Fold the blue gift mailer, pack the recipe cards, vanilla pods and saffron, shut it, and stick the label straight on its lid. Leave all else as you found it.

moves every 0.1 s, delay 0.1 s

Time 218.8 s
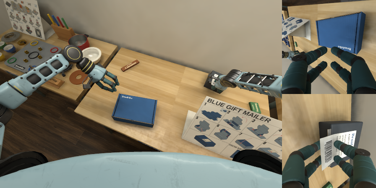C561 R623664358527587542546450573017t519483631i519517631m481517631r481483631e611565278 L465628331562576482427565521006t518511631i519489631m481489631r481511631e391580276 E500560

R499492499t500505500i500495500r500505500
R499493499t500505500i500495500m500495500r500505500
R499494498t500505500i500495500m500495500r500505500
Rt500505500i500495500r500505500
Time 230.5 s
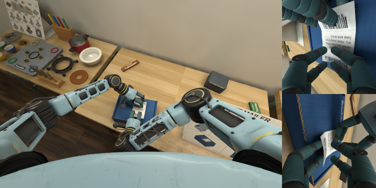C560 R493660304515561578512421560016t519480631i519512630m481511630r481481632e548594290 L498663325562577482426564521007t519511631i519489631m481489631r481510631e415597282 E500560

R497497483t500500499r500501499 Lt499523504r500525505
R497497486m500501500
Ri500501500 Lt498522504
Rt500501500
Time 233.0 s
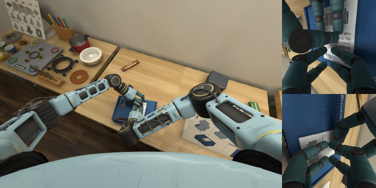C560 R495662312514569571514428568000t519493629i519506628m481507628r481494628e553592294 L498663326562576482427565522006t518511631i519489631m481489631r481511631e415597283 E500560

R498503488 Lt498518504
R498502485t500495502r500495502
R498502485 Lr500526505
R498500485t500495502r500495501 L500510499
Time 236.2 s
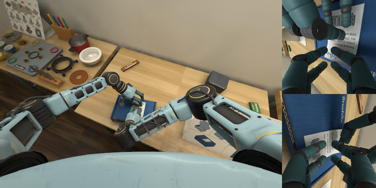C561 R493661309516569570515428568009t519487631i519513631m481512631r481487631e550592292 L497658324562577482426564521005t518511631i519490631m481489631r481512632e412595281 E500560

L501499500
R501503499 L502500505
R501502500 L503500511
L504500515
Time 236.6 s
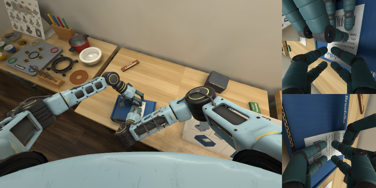C560 R493663310516569570515428568007t519489630i519513631m481512631r481489631e550593291 L497658325561577482426564521005t518511631i519490631m481489631r481512631e412596282 E500560

L503500516
Rt500497501r500497501 L498496518
L494493518
Rt500496502r500496502 L493493514
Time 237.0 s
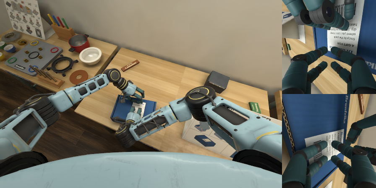C561 R493663310516569570515428568007t519489630i519513631m481512631r481489630e550593291 L498658330562577482426564521005t518511631i519490631m481489631r481511631e416595284 E500560

hold
hold
Rt500495502r500495502
Rr500495501
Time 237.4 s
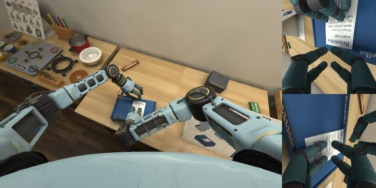C560 R493663310516569570515428568007t519489631i519513631m481512631r481489631e550593291 L496656334562577482426564521005t518511631i519490631m481489631r481511631e417594285 E500560

hold
Rt500495501r500495501 L488500498500501500500
Rt500494501 L469500495
Rr500494502 L450500492500502500500e467493487
Rt500494502 L440500491500502500500
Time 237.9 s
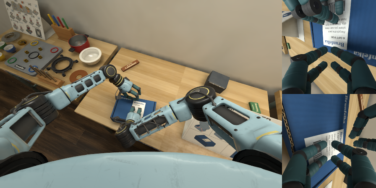C561 R492663310516569570516428568008t519489630i519513631m481512631r481489630e550593291 L491656333561577482426564522005t518511631i519489631m481489631r481511631e414594284 E500560

L447506489
L463516487
Rt500494502r500494502 L480523488
L492523492500501500500
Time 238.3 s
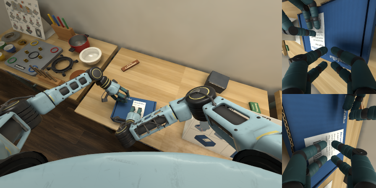C560 R493663310516569570515428568008t518488631i519513631m481512631r481488631e551593292 L475660329561577481427564523005t518511631i519489631m481489631r481511631e404593278 E500560

R502502503e499497502 L497517496
R503502508t500493502e501495503 L500510498
R505502514r500493502e503494505 Lr500502502
R506502519
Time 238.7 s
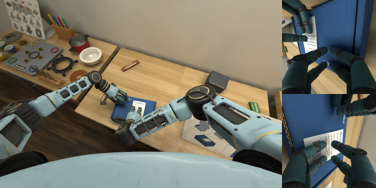C560 R493663312516570570515428568009t518487631i519513631m481512631r481488631e551592293 L474664329561577481427564524002t518508629i519489631m481489631r481507629e405594278 E500560

R507503521r500494502 Lt500504502r500505503
R507503521 Lt501505503r500507504
R507504521t500494503 Lt501506503r500508504
R507504521r500494503 Lt501507503r500510504
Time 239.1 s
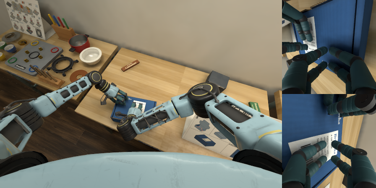C560 R494663317516570570516428568009t518487631i519513631m481512631r481488631e552591294 L474664329561577481427564524001t518507630i519489631m481489631r481506629e405594279 E500560

R507503521 Lt501508503r500511504
R507503521 Lt500509503r500511504
R507503521t501493502 Lr500512504
R507504521r500493502e503494504 Lt500510503r500513504
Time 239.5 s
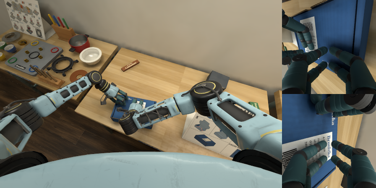C560 R496662324516570570516428568008t519488631i519513631m481512631r481488631e554589296 L474663330561577481427564524002t518508630i519489631m481489631r481507630e404594279 E500560

R506504518 Lr500513504
Lt501510503r500514504
R503500506t500493502r500492502
R503493503 Lt501510503r500515504
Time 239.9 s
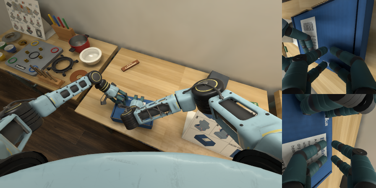C560 R496662328516570570516428568008t519488631i519513631m481512631r481488631e554588297 L474663330561577481427564524003t519509630i519489631m481489631r481508630e404594279 E500560

R502486501t499493502 Lt500511503
R502481499 Lr500516505
R500481497t499501500r500501500
Rt500505498r500505498 Lt500512504r500517505
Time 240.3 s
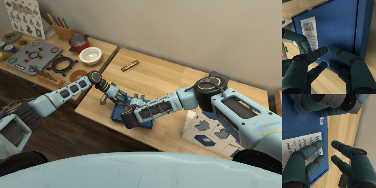C560 R497658327516570570515428568015t519481633i519513631m481512631r481481633e556586297 L474663329561577481427564523004t519509630i519489631m481489631r481508630e404594278 E500560

Rt500506498r500506498 Lr500517505
Lr500518505
Lt500512504
Lr500518505
Lr500519505
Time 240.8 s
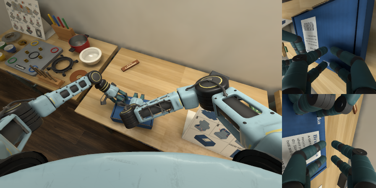C560 R496656327516569570515428568009t518487631i519513631m481512631r481487631e556586298 L474663329561576481427564524005t519510631i519489631m481489631r481509631e404594278 E500560

hold
R500500501 Lt500512503r500519505
Lr500520505
hold
Lt500513503
Lt500513504r500521505
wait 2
R509490489497498501500t500493500i500507500m500508500r500493500 L499494499t500520502i500492500m500493500r500529503
R516480478493495501500t500481500i500519500m500520500r500481500e527485507 L495481499499499501500t500535500i500481500m500481500r500544499
R523471469490493501500t500471500i500529500m500530500r500471500e537480508 L482468500t500545497i500470500m500470500r500559493
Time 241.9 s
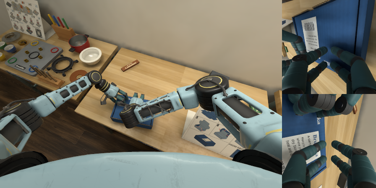C560 R497656327516570570515428568011t518486631i519514631m481513631r481486631e557585298 L474662329562576480427565524008t519513631i519488631m481488631r481511631e404594278 E500560

R525468465489492501500e539478507 L468461501t500545493i500474500m500474500r500556489
R525467463489492501500e539479504 L458458503r500543487
R525467463489492501500e538480501 L454455503t500499499r500513495
R526467463489492501500e537480498 L454454503t500483504r500481505
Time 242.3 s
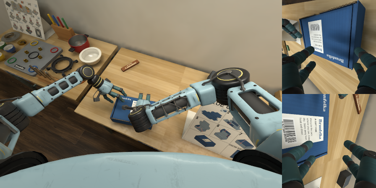C561 R505645314508578562510438578067t518458631i519541631m481541631r481459631e572577299 L464650329561577481426564522089t519564626i519459631m481459631r481569625e394586274 E500560

R526469465490493501500e535481497 L456456503t500481505r500475507
R520477474492495500500 L469468502t500488503r500477506
L483481501
R505495493 Lt500498500
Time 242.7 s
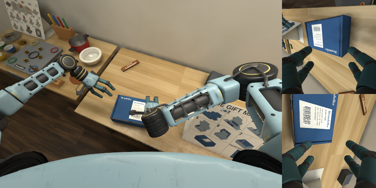C561 R512636304502584554504446584069t518457631i519542631m481543631r481458631e581572299 L451637330561577481426564522070t519544631i519458631m481458631r481547631e388580272 E500560

Lr500497500
R501500499500500500500
hold
hold
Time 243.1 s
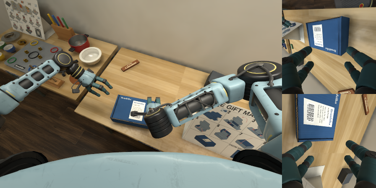C561 R512635303502585553503447585069t518457631i519542631m481543631r481458631e582572298 L450636330561577480427564522069t519543631i519457631m481458631r481543631e388580271 E500560

hold
hold
hold
R501499498
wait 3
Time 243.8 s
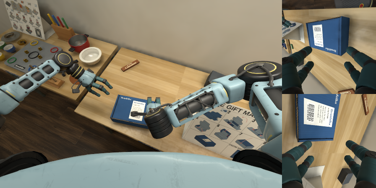C561 R512635303502585553504447585069t518457631i519542631m481543631r481458631e582572298 L450636330561577480427564522069t519543631i519457631m481458631r481543631e388580271 E500560

hold
hold
hold
hold
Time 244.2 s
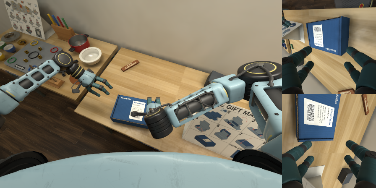C561 R512635303502585553504447585069t518457631i519542631m481543631r481458631e582572298 L450636330561577480427564522069t519543631i519457631m481458631r481543631e388580271 E500560

hold
R501500499
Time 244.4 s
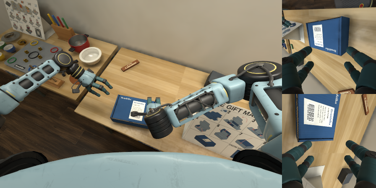C561 R512635303502585553504447585069t518457631i519542631m481543631r481458631e582572298 L450636330561577480427564522069t519543631i519457631m481458631r481543631e388580271 E500560

done
